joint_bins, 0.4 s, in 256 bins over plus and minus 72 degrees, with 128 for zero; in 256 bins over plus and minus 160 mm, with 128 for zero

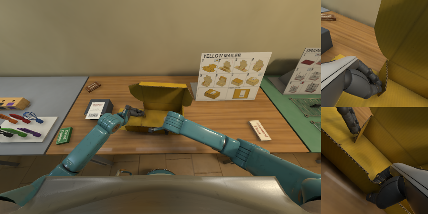R joints 34 17 -66 110 12 -97 71, 359 -36 22, -25 2 -97, 97 -6 -25, 0, tips 16 38 123, 24 50 123, 4 50 124. L joints 8 26 -29 112 14 -56 96, 460 108 51, 23 -76 -61, -78 -52 35, 0, tips 15 -43 124, 22 -52 126, 4 -51 125. Torso joints 348. Base. Head 0 55. Camera 126 0 593, 58 0 -82, 0 -100 0

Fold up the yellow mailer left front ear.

128 128 128 128 128 128 128 1 128 128 128 128 129 129 128 128 128 117 158 130 135 150 157 107 0 128 128 128 128 128 128 128 128 128 128 128 128 128 128 128
